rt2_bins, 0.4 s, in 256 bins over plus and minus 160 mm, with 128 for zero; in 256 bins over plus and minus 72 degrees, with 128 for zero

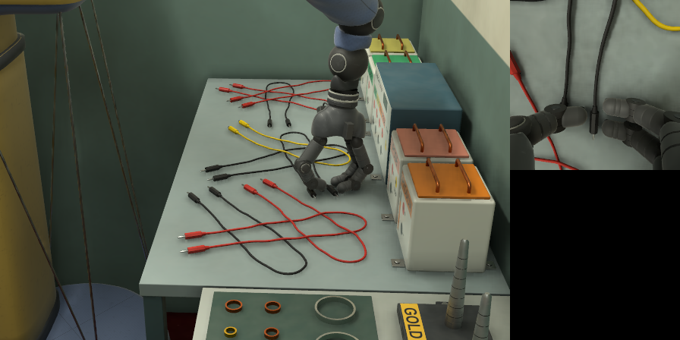R 695 -353 4, -10 -11 -99, 93 35 -13, 18, tips 0 -21 159, 15 18 158, -15 20 160. Base. Camera 604 -1704 682, -4 90 -43, 100 5 0

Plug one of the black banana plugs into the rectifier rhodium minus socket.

0 128 128 128 128 128 128 231 128 132 128 128 125 129 128 124 128 128 128 128
